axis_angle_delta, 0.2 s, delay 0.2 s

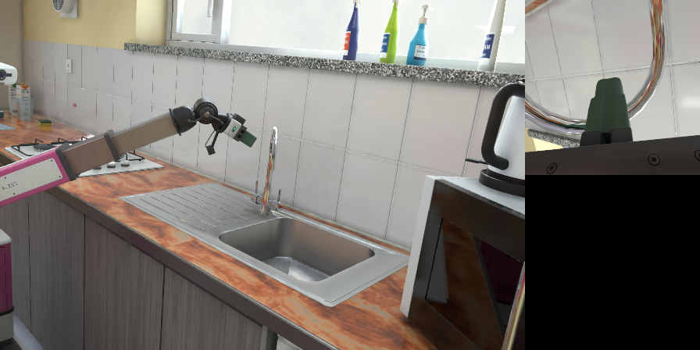R 462 757 1184, 40 77 -49, -89 45 -1, 0. Camera 1486 -307 1430, -65 72 -24, 72 68 10

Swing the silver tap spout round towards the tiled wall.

position: 4.7 1.4 5.3; rotation: 0.66 -0.26 -0.70 6.3
